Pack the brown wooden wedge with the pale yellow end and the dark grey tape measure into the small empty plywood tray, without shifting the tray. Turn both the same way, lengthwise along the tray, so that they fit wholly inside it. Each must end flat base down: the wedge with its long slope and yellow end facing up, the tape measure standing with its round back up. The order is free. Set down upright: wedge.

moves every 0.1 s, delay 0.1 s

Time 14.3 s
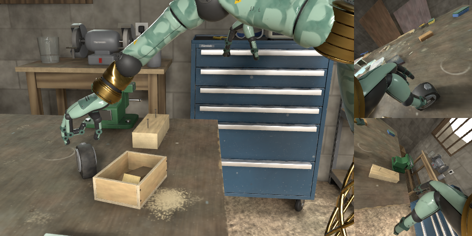C518 R540528468500600500436500576081t513490603i518589604m503590605e608467464 L446570422488597523589500545032t513492604i513431605m505464562e517497406

L503511500t500491500i500511500
Lt500504500i500505500
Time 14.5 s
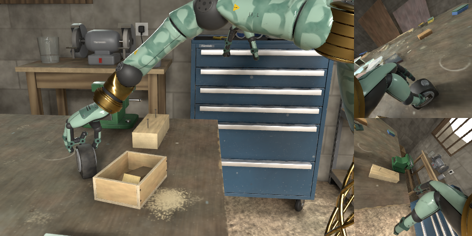C518 R540528468500600500436500576081t513490603i518589604m503590605e608467464 L446574422488597523589500545023t513486605i513438605m505464562e517501407

Lt500501500
Lt500494499i501508498m500500499
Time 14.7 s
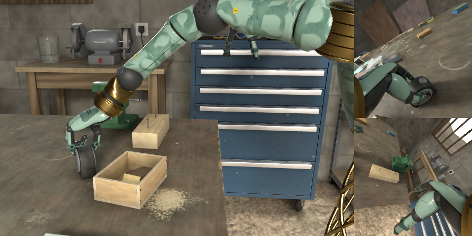C518 R541528468500600500436500576081t513490603i518589604m503590605e608467464 L446575422488597523589500545019t513484605i513441606m505464562e517502407

Lt501484497i502515495m500500497
L503500499t501482496i502517494
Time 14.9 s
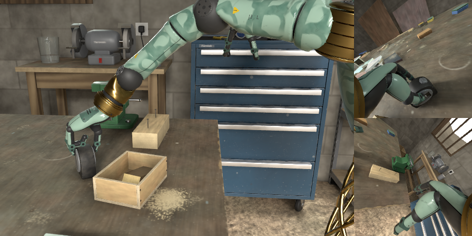C518 R540528468500600500436500576081t513490603i518589604m503590605e608467464 L446575422488597523589500545019t513485605i513442605m505464562e517502407

Lm500500497
Lt501481495i502518494m500500497
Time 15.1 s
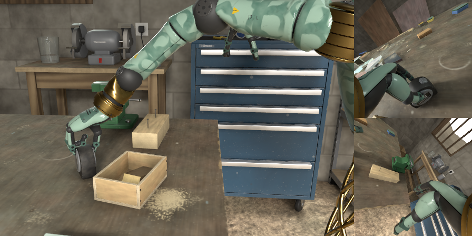C518 R540528468500600500436500576081t513490603i518589604m503590605e609467464 L446576422488597523589500545017t513483604i513444605m505463560e517502407

hold
Lm500500497
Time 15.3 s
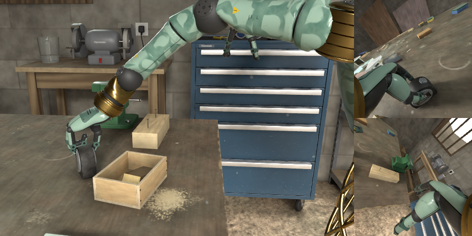C518 R541528468500600500436500576081t513490603i518589604m503590605e609467464 L446576422488597523589500545017t513483604i512444605m505463557e517502407

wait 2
Lm500500498
hold
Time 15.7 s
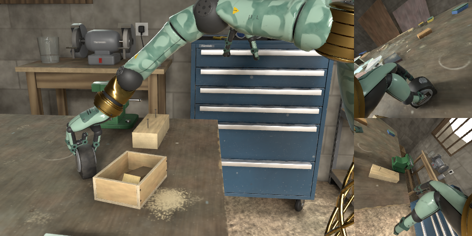C518 R541528468500600500436500577081t513490603i518589604m503590605e608467464 L446576422488597523589500545017t513483604i512444605m505463555e517502407

hold
L503498499t501482496m500499499
hold
L502499499
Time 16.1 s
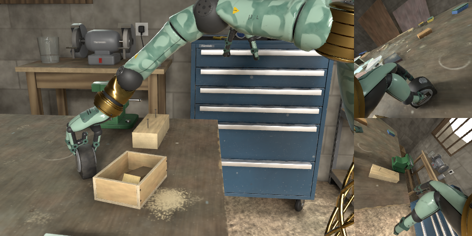C518 R540528468500600500436500576081t513490603i518589604m503590605e608467464 L446576422488597523589500545017t513483604i512444605m505463554e517502407

hold
L503495499
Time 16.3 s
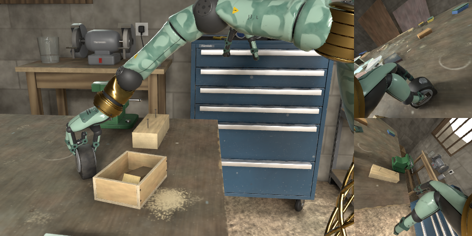C518 R540528468500600500436500576081t513490603i518589604m503590605e608467464 L446576422488597523589500545017t512483604i512445605m505462553e517502407

L503488499
L504477499500501500500
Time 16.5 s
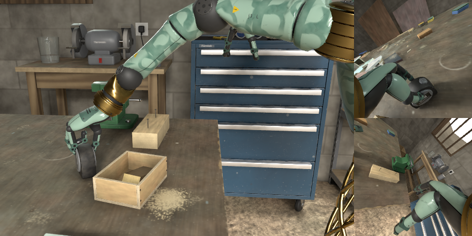C518 R540528468500600500436500576081t513490603i518589604m503590605e609467464 L446574422488597523589500545017t512483604i512445605m505462553e517501407

L506463498500503500500
L512461493500509500500
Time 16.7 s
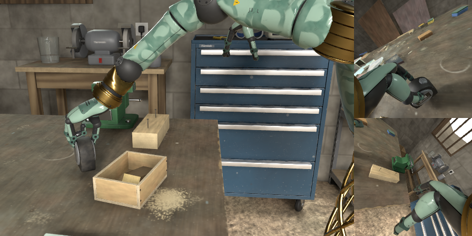C518 R540528468500600500436500576081t513490603i518589604m503590605e609467464 L446569422489597523590500544017t512483604i512444605m505462553e517497407

L521471487500518500500
L526484484500523500500
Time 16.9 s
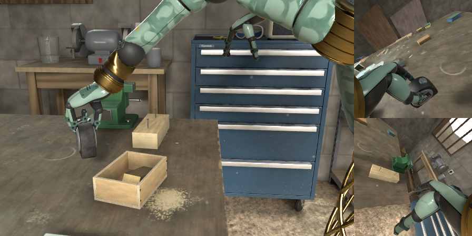C518 R540528468500600500436500576081t513490603i518589604m503590605e609467464 L449561420490597524593500536017t512483604i512444605m505462553e519488404

L528494483500526500500
L528499483500527500500
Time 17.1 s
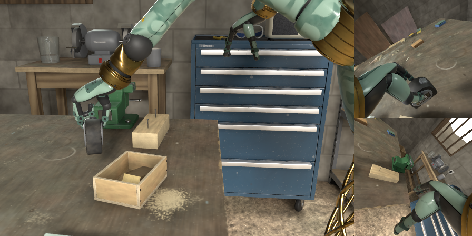C518 R541528468500600500436500576081t513490603i518589604m503590605e609467464 L455558416495597525598501518017t512483604i512444605m505462553e520480400

L528500484500526500500
L526501485500524499500e494494462
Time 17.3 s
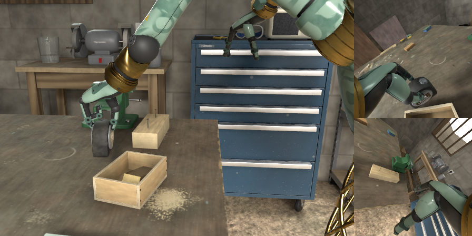C518 R540528468500600500436500576081t513490603i518589604m503590605e609467464 L461558412500597526600501498017t512483604i512444605m505462553e520476393

L523502487500521499500e493499463
L518503491500516500500e493503469
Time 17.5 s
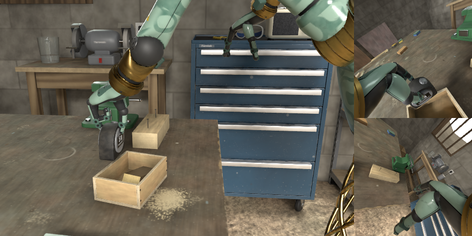C518 R540528468500600500436500576081t513490603i518589604m503590605e609467464 L466558409505597526598500480017t512483604i512445605m505462553e520474386

L513503495500511500500e494505479
L509503497500506500500
